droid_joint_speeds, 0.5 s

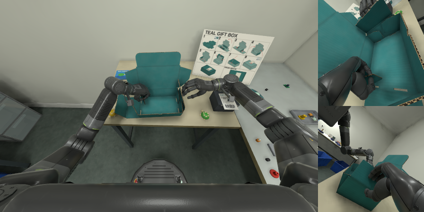R joints 52 45 -54 71 145 -75 -93, 477 -156 105, -5 70 -71, -5 71 70, 34, tips 14 23 124, 21 71 125, 4 72 125, -12 72 122, -27 75 110. L joints 33 21 -26 101 47 -76 -25, 504 93 38, 14 -3 -99, -53 84 -10, 0, tips 16 -36 106, 19 -49 108, 6 -46 60, -10 -43 56, -22 -42 51. Torso joints 277. Base. Head 0 52. Camera 90 -2 556, 57 0 -82, 0 -100 0

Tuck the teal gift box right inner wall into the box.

[-0.05, -0.10, 0.05, 0.10, -0.17, 0.13, 0.11, 0.64, 0.000, 0.000, 0.000, 0.000, 0.000, 0.000, 0.000, -0.002, -0.003, 0.000, 0.000, 0.000, 0.000, 0.000, 0.000, 0.00, 0.00, 0.00, 0.00, 0.00, 0.00, 0.00, 1.00, 0.000, 0.000, 0.000, 0.000, 0.000, 0.000, 0.000, 0.000, 0.000, 0.000, 0.000, 0.000, 0.000, 0.000, 0.000, -0.001, 0.000, 0.000, 0.000, 0.00, 0.00]
